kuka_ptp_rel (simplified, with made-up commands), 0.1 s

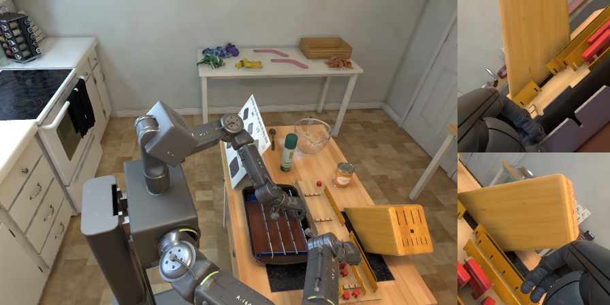R joints 115 62 -122 116 51 -50 70, 561 -255 1063, 17 1 -99, 99 3 17, 13, tips 12 27 104, 20 52 105, 5 52 105, -8 33 55, -18 33 50. L joints 94 21 -119 104 25 -56 101, 565 -6 963, 26 -8 -96, -93 26 -27, 0, tips 12 -36 103, 20 -44 105, 5 -44 105, -8 -35 47, -18 -35 43. Torso joints 775. Base. Camera 41 -575 1894, 27 72 -64, 94 -33 3

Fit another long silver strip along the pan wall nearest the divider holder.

L: PTP_REL {A1 -0.50, A2 -0.07, A3 -0.16, A4 -0.04, A5 -1.00, A6 -0.22, A7 0.49}
